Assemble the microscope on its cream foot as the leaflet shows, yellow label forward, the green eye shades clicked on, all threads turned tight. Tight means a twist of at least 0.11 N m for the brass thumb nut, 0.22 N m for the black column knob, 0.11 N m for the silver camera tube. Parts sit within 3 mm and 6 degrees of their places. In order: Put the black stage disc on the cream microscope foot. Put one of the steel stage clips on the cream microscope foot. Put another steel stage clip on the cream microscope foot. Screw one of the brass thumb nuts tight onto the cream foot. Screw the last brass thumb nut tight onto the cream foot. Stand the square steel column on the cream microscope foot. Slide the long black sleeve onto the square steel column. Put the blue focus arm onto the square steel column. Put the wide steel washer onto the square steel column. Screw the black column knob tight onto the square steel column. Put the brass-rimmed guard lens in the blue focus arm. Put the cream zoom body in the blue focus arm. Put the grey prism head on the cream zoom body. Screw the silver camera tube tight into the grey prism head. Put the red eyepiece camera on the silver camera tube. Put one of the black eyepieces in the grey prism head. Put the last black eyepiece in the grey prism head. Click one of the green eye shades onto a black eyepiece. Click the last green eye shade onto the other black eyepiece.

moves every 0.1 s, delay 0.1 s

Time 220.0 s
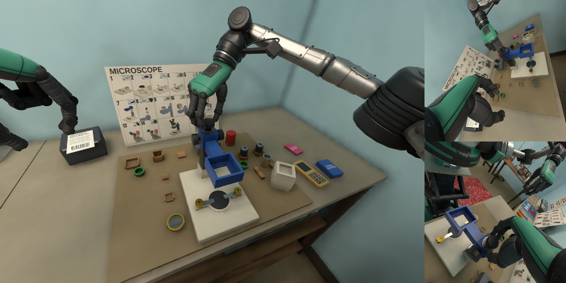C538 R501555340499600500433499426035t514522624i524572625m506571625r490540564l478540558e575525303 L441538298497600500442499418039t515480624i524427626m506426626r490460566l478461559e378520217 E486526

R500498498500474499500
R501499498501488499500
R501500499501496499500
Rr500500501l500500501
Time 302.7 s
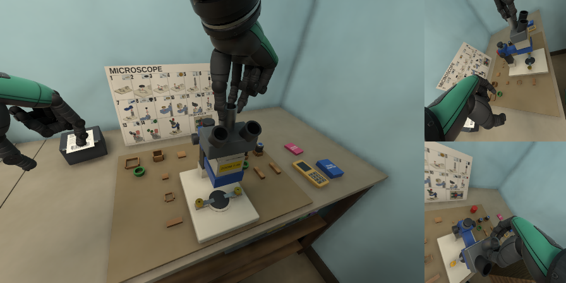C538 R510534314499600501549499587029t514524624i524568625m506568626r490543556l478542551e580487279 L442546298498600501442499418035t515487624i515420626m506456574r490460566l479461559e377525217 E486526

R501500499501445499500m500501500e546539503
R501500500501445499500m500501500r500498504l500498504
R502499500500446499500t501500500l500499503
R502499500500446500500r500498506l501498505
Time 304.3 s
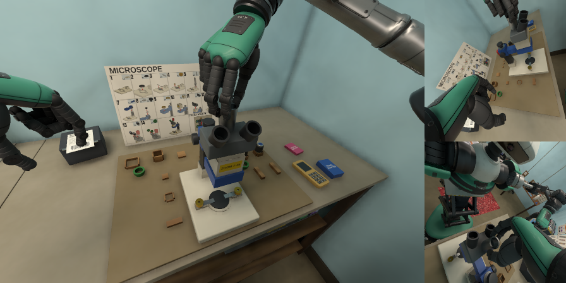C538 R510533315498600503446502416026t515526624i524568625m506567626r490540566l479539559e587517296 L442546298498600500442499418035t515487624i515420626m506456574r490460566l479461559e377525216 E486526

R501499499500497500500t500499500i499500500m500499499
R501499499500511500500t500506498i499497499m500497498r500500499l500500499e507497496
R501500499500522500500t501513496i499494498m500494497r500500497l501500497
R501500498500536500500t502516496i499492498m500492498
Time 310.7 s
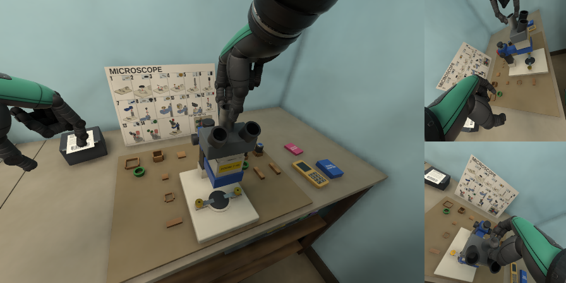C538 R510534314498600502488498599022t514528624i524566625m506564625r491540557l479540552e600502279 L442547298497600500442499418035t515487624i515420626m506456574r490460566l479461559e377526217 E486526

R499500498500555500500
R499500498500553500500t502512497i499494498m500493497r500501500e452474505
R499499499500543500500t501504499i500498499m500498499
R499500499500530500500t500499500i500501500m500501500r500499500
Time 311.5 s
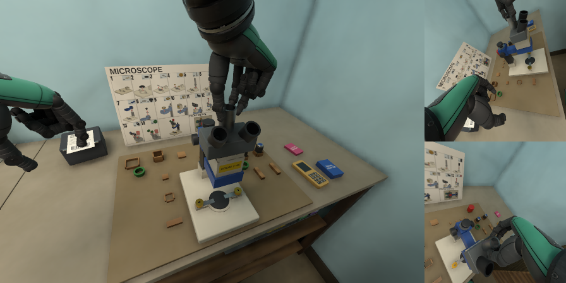C538 R510535315498600502559499581027t514525624i524568625m506567626r490541557l478541551e579488281 L442547298498600500442499418035t515487624i515420626m506456574r490460566l479461559e377526217 E486526

R502499498501447499500i500502500
R502500499501446499500e544533495
R501500500501446499500m500501500r500500502l500499503
R501499500501446499500t501500500r500499506
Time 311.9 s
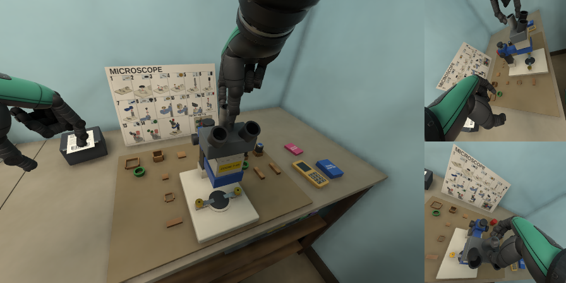C538 R510534314499600502487498599032t514523624i524570625m506569626r490541557l478541551e596499280 L442547298498600500442499418035t515487624i515420626m506456574r490460566l479461559e377525217 E486526

R501499500501447499500r500500505l501498506e526531495
R501499500501447499500i499500500r500500503l501499504
R501499499500446499500r500500502l500500503
R500499500500446500500r500500502l500500502
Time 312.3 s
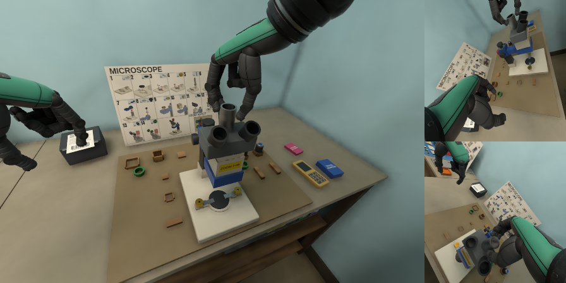C538 R510534314500600503421498561032t515523624i524571625m506570626r490540562l479539557e607511278 L442546298498600501442499418035t515487624i515420626m506456574r490460566l479461559e377526217 E486526

R500500501500446500500r500500502e491511515
R500500500500446499500r500500502l500500502
R499500499500446499500r500500502
R498501498499446499500e468501527
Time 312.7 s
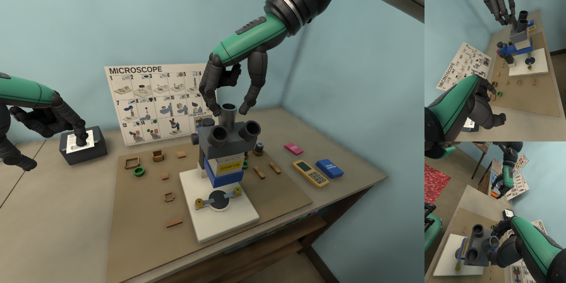C538 R510533315499600504401500488032t515523624i523571625m506570626r490540565l478539559e605517283 L442546298498600500442499418035t515487624i515420626m506456574r490460566l479461559e377525217 E486526

R499501499499446498500
R499500499500448498500t500502500i500498500m500497500
R499500498500456498500t500504500i500496500m500494499e463499520
R499500498499468498500t500504500i500496500
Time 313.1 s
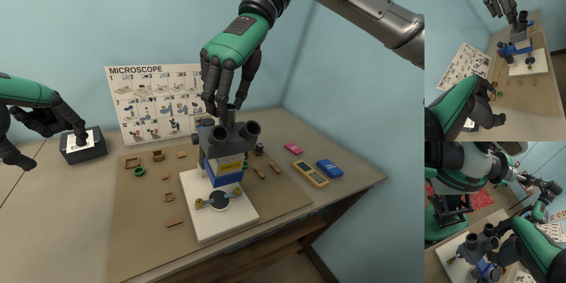C538 R510533315498600503436501423030t515524624i523569625m506568626r490540566l478539560e591517294 L442546298497600500442499418035t515487624i515420626m506456574r490460566l479461559e377525216 E486526

R500499498499483499500t500504500i500495500m500495500
Rt500499500i500495500m500501500
Rt500505499i500498499m500499499l501500499
R501500499500500499500t501513497i499496499m500495498r500500497l501500497
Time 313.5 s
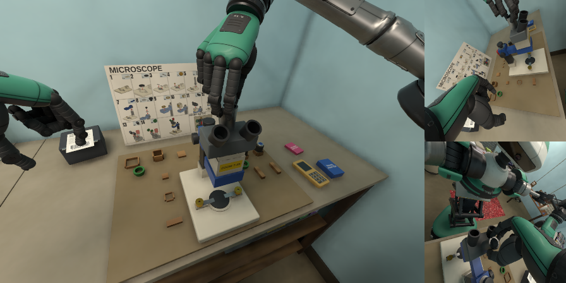C538 R510533315498600502455501411025t515525624i524566626m506566625r490540566l478539560e583517297 L442546298498600501442499418035t515487624i515420626m506456574r490460566l479461559e377525216 E486526

hold
Rt501511497i499496499r500500497l501500497
Rt501511497i500494498m500493498r500500497l501500498
R500500498501501500500r500500497l500500498
R500500499501503500500r500500497l500500498
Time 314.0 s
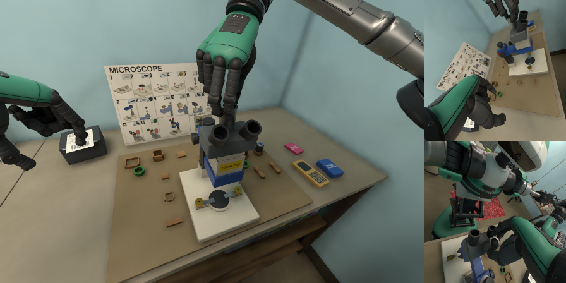C538 R510533315499600502455501411023t515528624i524566625m506565625r490540562l479539556e583516298 L442546298498600500442499418035t515487624i515420626m506456574r490460566l479461559e377525216 E486526

R501499499500511501500
R501500499500522501500t501512497m500494498r500501497l500501498e518498491
R501500499500536501500
R501499499500547501500t501513497l500501498
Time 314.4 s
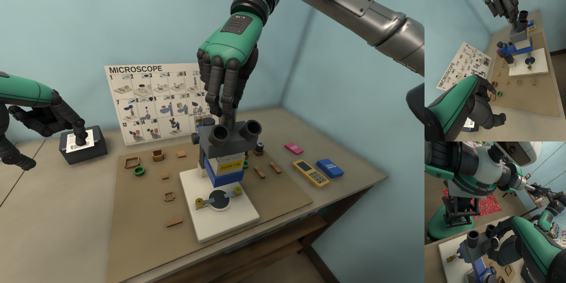C538 R510533315499600503441501420022t515528624i524565625m506564625r490540559l479540554e587516295 L442546298498600500442499418035t515487624i515420626m506456574r490460566l479461559e377525216 E486526

R502499499500553502500t501514496i498494498m500493497r499501499e537500475
R502499499500554502500t502516496i498493499m499492497l500501499
R502499498500554502500t502517495i498493498r500501499l500501499
R501500498500554502500i499492498r500501499
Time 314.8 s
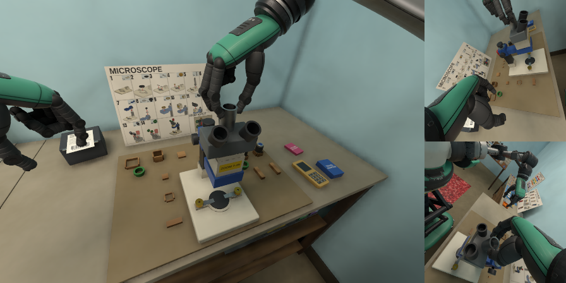C538 R510534315500600503402500479022t515528624i524566625m506565625r490541557l478541552e602517286 L442546298498600500442499418035t515487624i515420626m506456574r490460566l479461559e377525217 E486526

R500500498500554502500m500491497r500502499e514491481
R500499498500554502500
R500499498500554502500
R500500498500554501500e487475499
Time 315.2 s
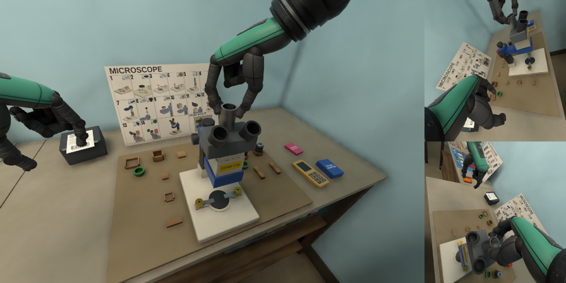C538 R510534314499600502416498554022t515528624i524566625m506565625r490543556l478542551e608513278 L442546298498600500442499418035t515487624i515420626m506456574r490460566l479461559e377525217 E486526

R499500498500554501500
R499500498500554500500e468463505
R499500498500554500500
R499500498500555500500e456463505
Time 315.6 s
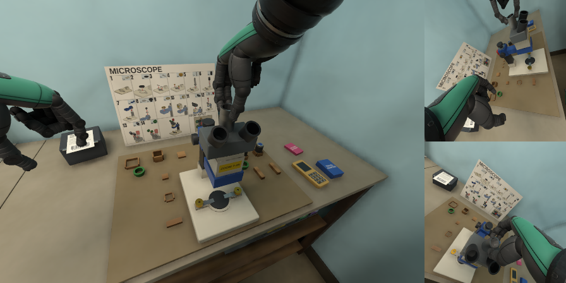C538 R510534314498600502478498598022t515528624i524565625m506565625r490543556l478542551e600502278 L442546298497600500442499418035t515487624i515420626m506456574r490460566l479461559e377525217 E486526

R499500498499555501500
R499500498499553500500t502512497i499494498m500493497
R499500499500543500500t501504499i500498499m500498499e459483504
R499500498500530499500t500499500i500501500m500501500
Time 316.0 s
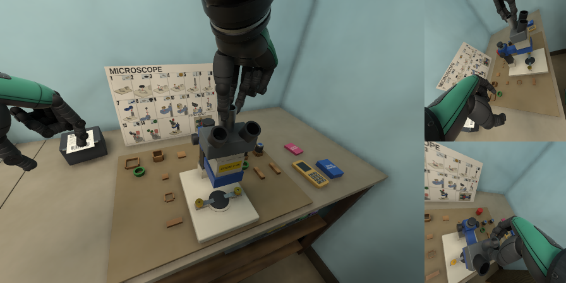C538 R510534314497600502553500585022t515528624i524566625m506565625r490543556l478542551e582489281 L442547298497600500442499418035t515487624i515420626m506456574r490460566l479461559e377525217 E486526

R500500498500506499500t500499500m500501500
R501500499500484499500t500498500i500502500m500501500
R501500499500464499500t500498500i500502500m500502500e529512498
R501499498500452499500t500497500i500503500m500503500
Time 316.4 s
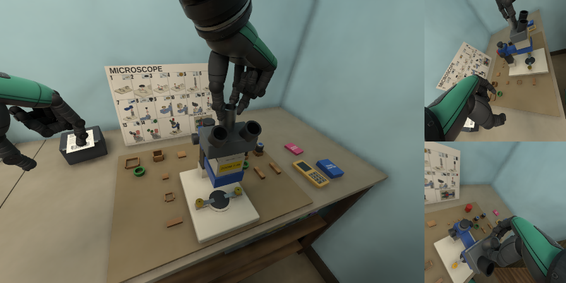C538 R510534314499600502568499573025t514527624i524567625m506567625r490543556l478542551e579488281 L442546298498600500442499418035t515487624i515420626m506456574r490460566l479461559e377525216 E486526

R501499498501447499500i500502500
R502499499501447499500m500502500r500499502l500499501e545532496
R502499500501446499500r500496504l501497503
R501499500501446499500t501500500r500499505l501498505
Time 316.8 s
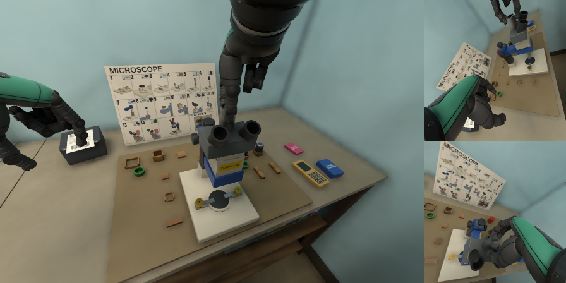C538 R510534314499600502497498600031t514524624i524570625m506570625r490543556l478541551e596498279 L442546298498600500442499418035t515487624i515420626m506456574r490460566l479461559e377525217 E486526

R501500500501446499500r500499503l500499503e526533496
R501499500500446499500r500500502l500500502
R501499500500446499500r500500502l500500502
R500500500500446500500i499500500r500500502
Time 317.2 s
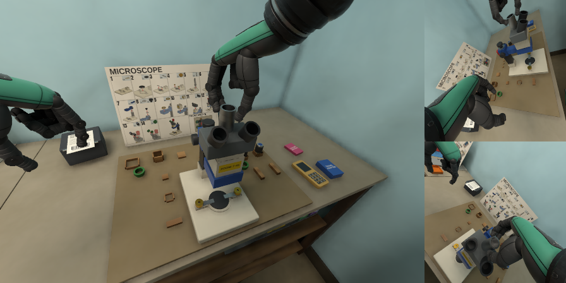C538 R510534314500600502427498568032t515524624i524570625m506571625r490541561l478539555e607511278 L442547298498600500442499418035t515487624i515420626m506456574r490460566l479461559e377526217 E486526

R500500500500446500500r500500502l501500502e492511514
R500500500500446499500r500500502
R499499500500446499500r500500502l500500502
R498500499500446499500r500500502e467501528
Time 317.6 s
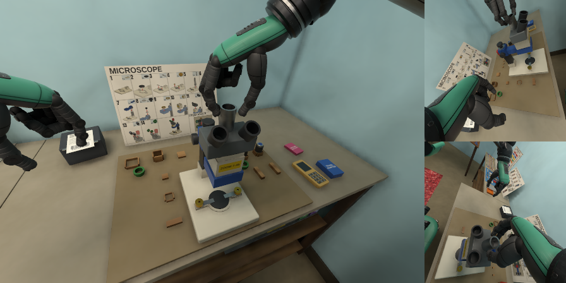C538 R510534315500600503400500497032t515524624i523570625m506571625r490541564l479539558e605516283 L442546298497600500442499418035t515487624i515420626m506456574r490460566l479461559e377525217 E486526

R499500498499446498500l500500501
R499500498499448498500t500502500i500498500m501497500e458498526
R499500498499456499500t500504500i500496500m501495500
R499500498500468499500i500496500m500495500
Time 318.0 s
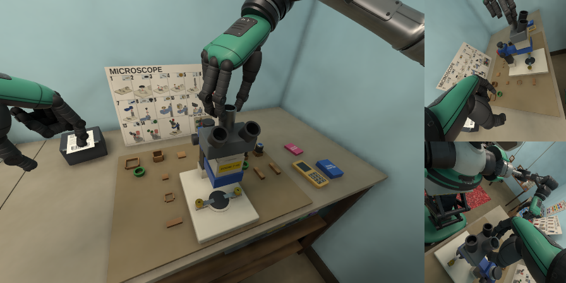C538 R510534315499600503430501428031t515524624i523570625m506570625r490541566l479539559e591517294 L442547298497600500442499418035t515487624i515420626m506456574r490460566l479461559e377526217 E486526

R500500498500484499500t500503500i500496500m500494500
R500500499500497499500t500498500i500498500m500499500
R501500499500510499500t500506499m500498499e506497496
R501500499500522500500t501513497i500495498m500495497r500500497l501500498
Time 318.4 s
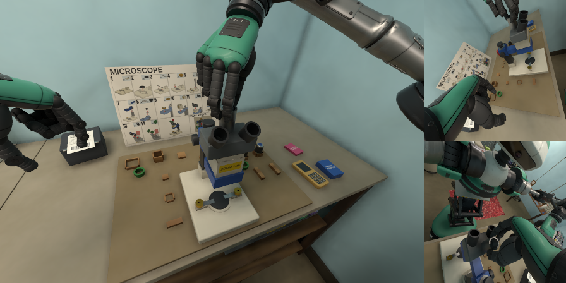C538 R510534315498600503453502412025t515525624i523566625m506565626r490541566l479539559e584517298 L442547298498600500442499418035t515487624i515420626m506456574r490460566l479461559e377526217 E486526

R502500499500536501500t502518496i499493498m499492497
R502499499500547501500r500500497l501500497e535501480
R502499498499553502500i499492498m500492497r500500497
R502499498500554502500i499491498l501500497e536499472
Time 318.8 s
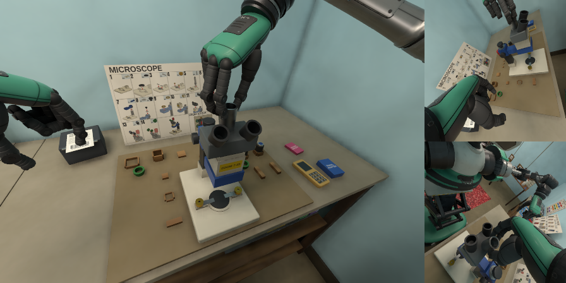C538 R510533315499600503423502436022t514528624i524566625m506565625r490541563l479539558e595516291 L442546298498600500442499418035t515487624i515420626m506456574r490460566l479461559e377525216 E486526

R501499498500554502500r500500497
R501499498500554502500l500500498
R500499498500554502500t503516495r500501497l500500498e514491481
R500499497500554502500
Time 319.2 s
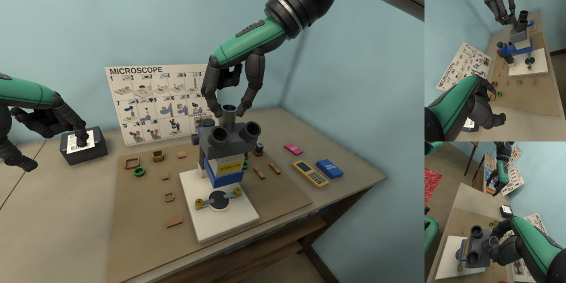C538 R510534315500600502402499518022t514528624i524566625m507564625r490540560l479539554e607516281 L442547298498600500442499418035t515487624i515420626m506456574r490460566l479461559e377526217 E486526

R500499497500554502500
R499499497500554502500i498491497r499501498l500501499e487475498
R498500497500555501500
R499500497500555501500e467469510
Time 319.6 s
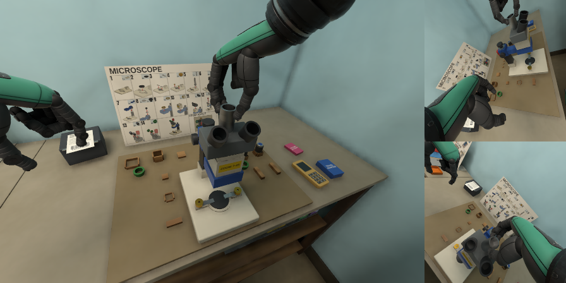C538 R510534314499600502435498576022t514528624i524566625m507564625r490541558l479539553e606509277 L442546298498600500442499418035t515487624i515420626m506456574r490460566l479461559e377526217 E486526

R499499498500554500500t504515495r500501499l500501499
R498500498500554500500
R498500498500555500500e451468506
R499500499500553501500t503512497i499493498m500494498l500501500e452471502
